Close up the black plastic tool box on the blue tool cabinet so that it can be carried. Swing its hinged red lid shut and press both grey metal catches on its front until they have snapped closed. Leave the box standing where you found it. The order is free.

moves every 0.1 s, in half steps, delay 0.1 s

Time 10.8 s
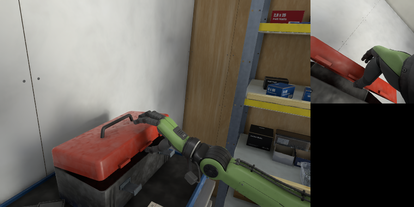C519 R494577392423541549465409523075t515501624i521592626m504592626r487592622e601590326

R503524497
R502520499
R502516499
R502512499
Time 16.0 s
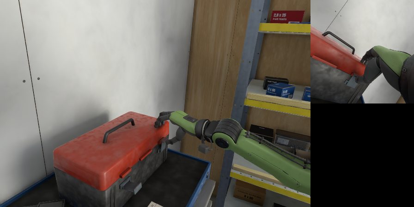C519 R510584413448573545444432547053t515514624i521581625m504582625r488581622e612583347

Rt500504500i499500500m500500501r500495500
Rt500505500
Rr500495500
Rt500504500r500499499
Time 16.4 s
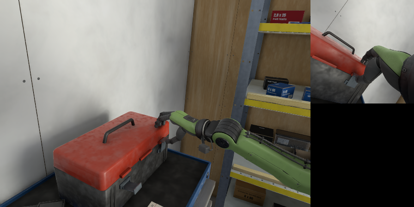C519 R510584413448573545444432547050t515517624i521581625m504582626r487578622e612583347

Rt500504500
hold
Rt500506499i500495500m500497499
Rt500505499m500496499
Rt500505499
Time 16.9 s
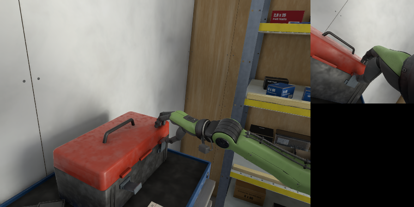C519 R510584413448573545444432547047t515520624i521581625m504582626r487578621e612583347

R499510503499498503500
R501512502500498504500
R501514502502496506500
R499516503502496506500
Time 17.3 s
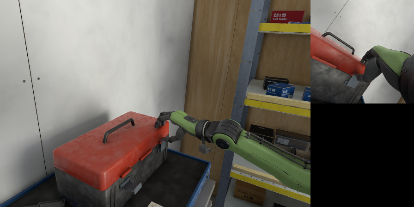C519 R510584413446572545446430546042t515524623i521580626m504581625r487577621e613583347

R499516503501496506500
R500516504501498506500
R498516505
R498516505500500500500
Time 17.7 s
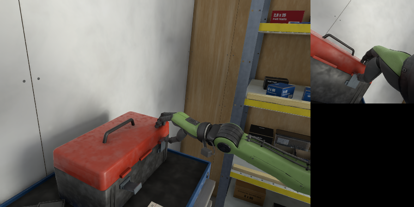C519 R510584413441568544448426544041t515525623i521580626m504582625r487578621e614583346

hold
hold
R504504500499500498500t501499501r500499500
R513496494502498499500t500494501i500497500m500497500r500501500
R512494488505494502500t500490501i500499500m500499500r500502500
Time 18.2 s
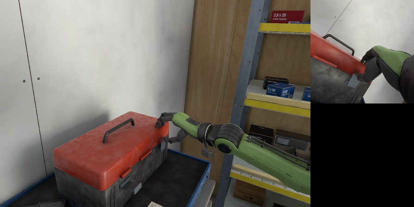C519 R511584412441568544448426543041t515525623i521581626m504582625r487578621e615583347

R510496483508492508500t500489501i500501500r500503500
R504500474511486515500
R496506467516484521500
R489510459517484525500t500499500
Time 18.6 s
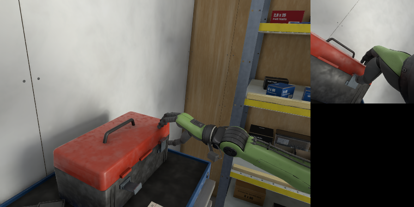C519 R512583409435562544449422536051t515514624i521580626m504580625r487580621e620583345

R486516452515486524500
R484522444512492519500
R483528435508498514500
R477532432504504509500
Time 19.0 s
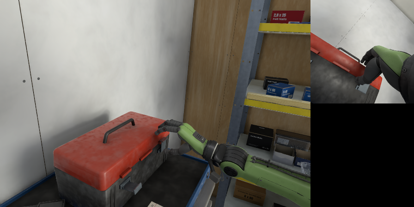C519 R509586399422545544461411522052t515514624i521581626m504580625r487581621e618587336

R472534430502506506500
R464536426502508504500
R460536424502510504500
R458528424502510506500
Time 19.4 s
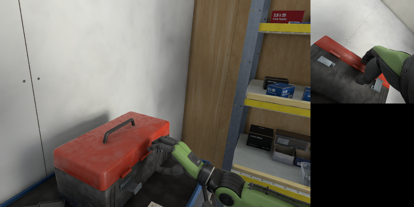C519 R502593384422540548466408521052t515514624i521581626m504580625r487581621e610591319

R461516430503510507500
R465504443501508508500
R471498458500506504500
R482496479
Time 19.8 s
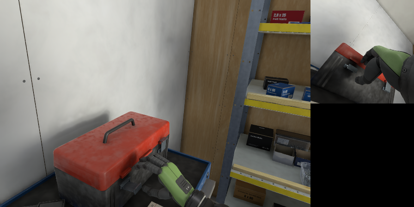C519 R494597369424535555472406522052t515514624i521581626m504580625r487581621e599591302

hold
R500498504500500500500
R502500504
hold
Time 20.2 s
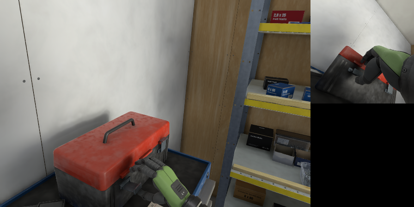C519 R491596366425535556473406522052t515514624i521581626m504580625r487581621e596590298

hold
hold
hold
R500500500
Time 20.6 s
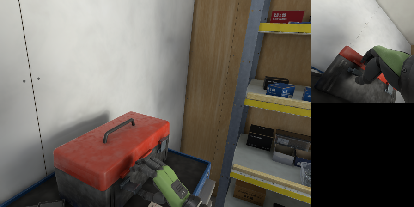C519 R492596366425535556473406522052t515514624i521581626m504580625r487581621e597590299

hold
R499500498
hold
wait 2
R499492503495498498500
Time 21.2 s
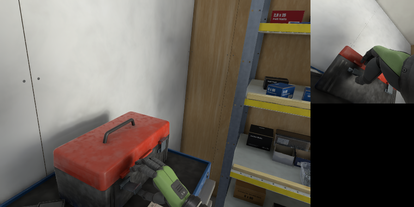C519 R492596366425535556473406522052t515514624i521581626m504580625r487581621e596590298

R498482505488496497500
R499474507485494496500
R499470507484494494500
R495466509484494494500
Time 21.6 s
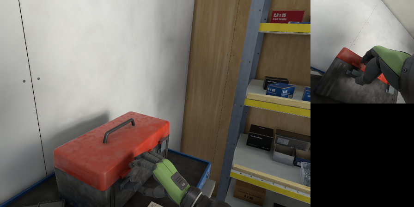C519 R491592367424542551470409530053t515512624i521581626m504580625r487581621e597590298

R491464510485496496500
R487468510489496496500t500502500
R486474508495498493500
R483480507497498488500
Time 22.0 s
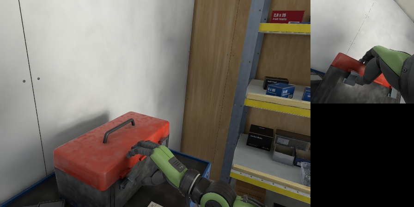C519 R489586369425549544465414537053t515512624i521581626m504580625r487581621e596590300

R482486508496496482500
R481494506495494474500t499502500
R483498505497494469500
R484502503496492467500t499500500
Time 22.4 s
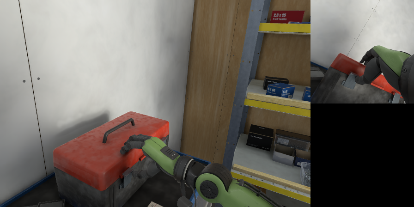C519 R485584370434564539449423538051t515514624i521581626m504580625r487581621e590590304

R486500502497492469500t500499500
R492502501498494479500
Ri500499500
Rm501498500
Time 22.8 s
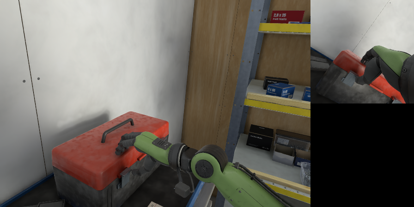C519 R484584370442573536437432536053t515513624i521582626m504582625r487581621e585589307

Ri500498499
R497508499497500499500t500504500i500500499m501500500r500496500
R495508498491504508500t500505500r500495500
R495510498484506518500
R497510497489504516500t500504500i500500501r500500501
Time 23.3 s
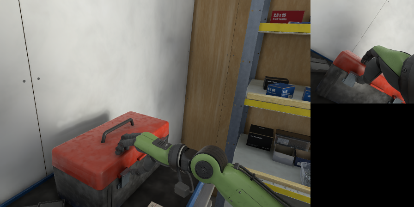C519 R484584370439572534440430540050t515517625i521582625m504582625r487578621e586589307

R497514499498502510500t501505499i500497500m500499500r500499500
R496514500501502506500t502507499i500495500m499498500r500499500
R496514500501502506500m499497500
R496514500500502504500i500496500m500496500
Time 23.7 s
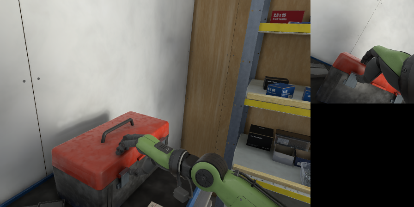C519 R483584370434567535447426541047t514520624i521580625m504583625r487581622e587589305

R496516500502502504500m500495500
Rt501503500m500495499
R498514501
R498512501497500499500
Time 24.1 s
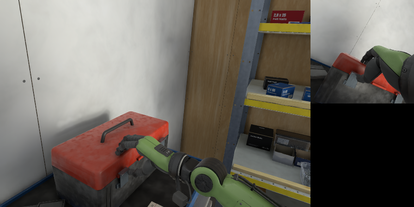C519 R483585370433564536449424540046t514521624i521581625m504583625r487581622e588589305

hold
R500512500496500500500
R509504496490500498500
R521494493485500496500
R522482495493500494500t501503500i500495500
R518472501506500493500t500503500m500495500
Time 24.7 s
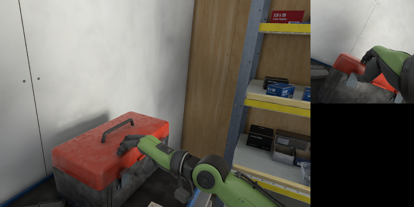C519 R485584369434567533448427544044t514522624i521579625m504582625r487581622e588590304

R511458510512498488500t501505499i500496500m500497500
R505452522512496482500t501506499i500496500m500497500r500499500
R500462524507496482500t500501500i500495500m500494500r500492500
R497482514t500499501i500496500m500496500r500490500
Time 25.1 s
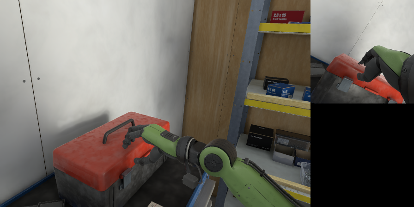C519 R488576371439571535440430539033t515527623i521574625m504577625r487579622e587589308

Ri500496500m500496500r500495500
Rm500496501r500496500
R501498497500500500500
R495492509501500497500t500503500i500498500m500499500
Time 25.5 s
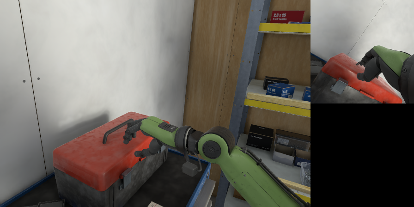C519 R488574373442573536437432537029t515526624i521569625m504571625r487571622e585589311

R484476529504500494500t501515496i500491498m500497498
R474464546504500489500t500499500i501500500m500498500
R469468555503500488500i500502501
R462482558503500486500i500505501m500500501
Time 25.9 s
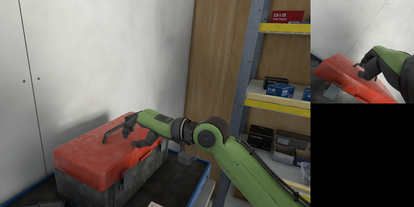C519 R484569380446575537433435536019t515532623i521564625m504568625r487569622e578586322

R453494562503500481500
R449502559501500482500
R455510548499500487500
R466516532499500492500
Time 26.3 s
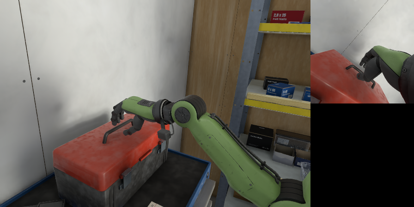C519 R476568391455581538427442535027t515526624i521568625m504568625r487569622e570580332

R479522518
R488524507
R492522506
R493516503
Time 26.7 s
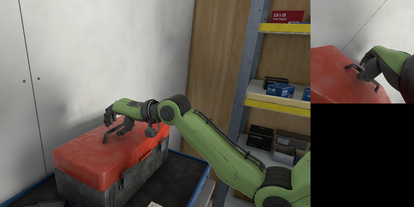C519 R470572396458583537424445536027t515526624i521568625m504568625r487569622e566577336

R494508502
R498502501
hold
hold
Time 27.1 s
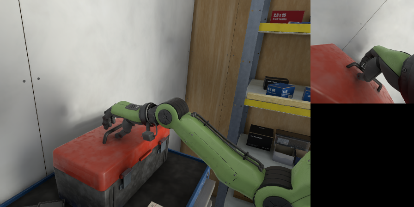C519 R469574396458582538425445536027t515526624i521568625m504568625r487569622e566577336

Rt500504500i500495500m500495500r500495500
hold
Ri500495500m500495500r500495500
Rt500503500i500495500m500494500r500495500
Rt500503500i500495500m500495500r500495500
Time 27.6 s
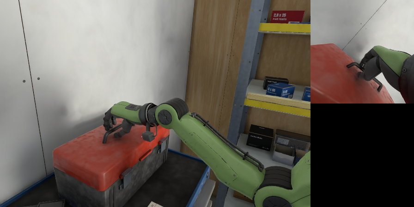C519 R469574396458582538424445536018t515530624i521563625m504563626r487563622e566577336

Rt500503500i500495500m500494500r500495500
Rt500503500i500495500m500494500r500495500
Rt500503500i500495500m500494500r500495500
Rt500504501i500495500m500494500r500494500
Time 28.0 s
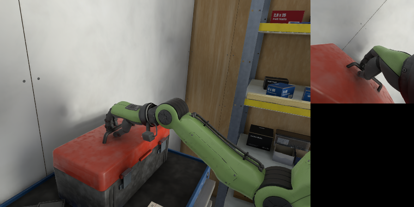C519 R469574396458582538425445536007t515534624i521557626m504555626r487557622e566577336

Rt500504500i500494500m500499499r500494500
Rt500505500i500499500r500499499
Rt500505498i500497498m500497498r501497499
Rt501509496i499493496m500495498
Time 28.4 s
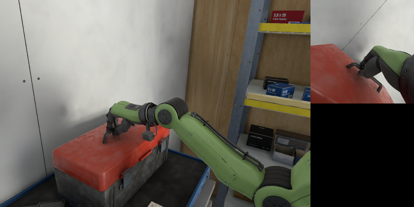C519 R469574396457582538425445536004t515536625i521555627m504554626r487554622e566577336

Rt501513495i499490495m500493498r501497499
Ri499493497m500495498r500497498
Rr500497498
hold
Ri500494498r501498499
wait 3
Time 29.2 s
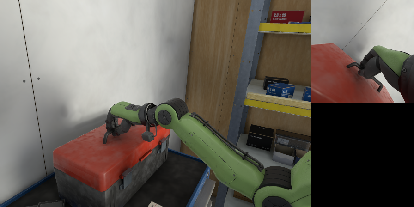C519 R469575396458582538424445536000t515537624i521552625m504552625r488554622e566577336

R506498499502500499500
R512498502504500498500
R518498505506500498500
R523498507506502498500
R528498510507502497500
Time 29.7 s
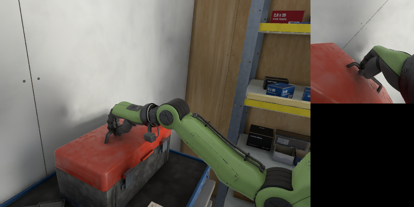C519 R471575397459582539424445534000t516537624i521552625m504552625r488554622e567577336

R531498511507502497500
R531498511509502496500
R528498510507500497500
R523496507507500497500
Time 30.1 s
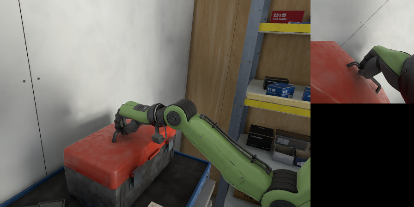C519 R476575399461581544423445532000t516538624i521552625m504552625r488554622e571579337

R518496507
R513498505504500498500
R510498502t499510497m501497499
Rt499507498i500496498r500499500
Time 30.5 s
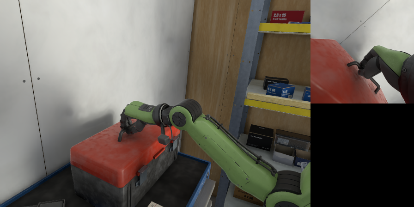C519 R480575400462580547422446530000t516538624i521552625m504552625r488554621e574580337

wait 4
R502496499
hold
hold
Rt499505498i500497499m500498499
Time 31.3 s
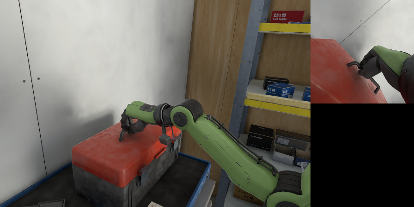C519 R481575400463580547422446530000t516537624i521553625m504552626r488554622e574580337

R502494499t500501500i500499500m500499500r500499500
Rt500499500i500501500m500501500r500501500
Rt500498500i500503500m500503500r500503500
Rt500497500i500504500m500504500r500505500
Rt499495500i500508500m500509500r500508500
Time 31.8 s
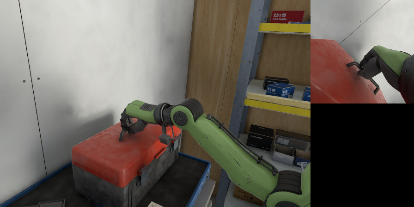C519 R481574400463580547422445530006t517534624i521555625m504554626r488555622e574580337

R500500500500500500500t499485499i500515500m500518500r500516500
R500502500t499478499i500521500m500519499r500519500
Rt499474500i500526501m500520500r500522500
Rt500472500i500527500m500521500r500524500
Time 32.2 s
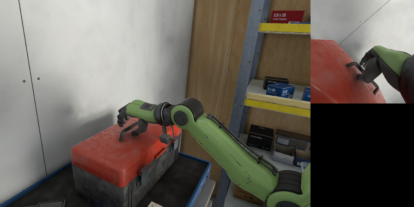C519 R481573400462579548422445530038t515520624i522573625m504573626r488573622e574580337

Rt501465497i500526499m500525500r500522500
Rt502464495m500523500r500523499
Rt504468493i499508499m500516499
Rt506472492i499504499
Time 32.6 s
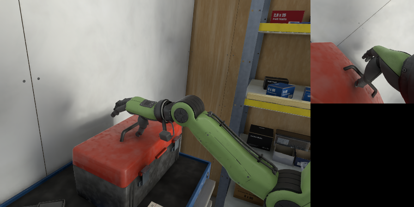C519 R481570400462579548422444529090t510498625i521603625m504603626r488605622e574580338

Rt509476491r500502500
Rt509479492i500502500
hold
Rt511482493
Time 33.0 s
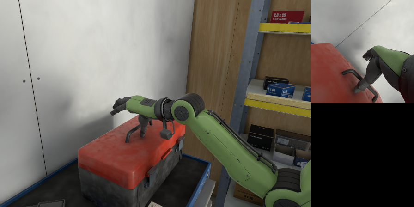C519 R481570400462579548422445529096t509490623i521606624m504606625r488607621e573579338

Rt513484493
Rt512487494
Rt510489496
Rt510492497
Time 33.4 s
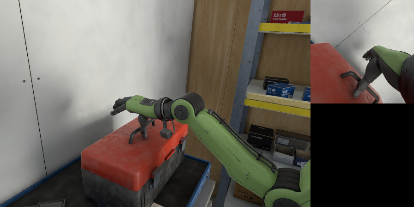C519 R481570400463580548421446529096t510482619i521606624m504606625r488607622e573579338

Rt508494498
Rt507495499
Rt507496499
R499530503t507498500
